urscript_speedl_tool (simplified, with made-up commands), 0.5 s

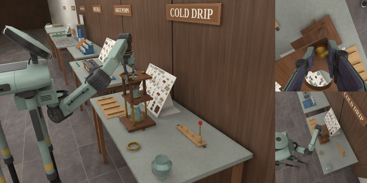R -79 463 1399, 4 100 4, -99 4 11, 24. Base. Camera 854, -3 38 93, 100 7 0

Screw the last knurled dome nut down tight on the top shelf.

speedl(in_tool([0.000, 0.000, 0.001, 0.00, 0.01, -1.87]), a=5)
rq_move(183)
set_base([0.000, 0.000, 0.000])
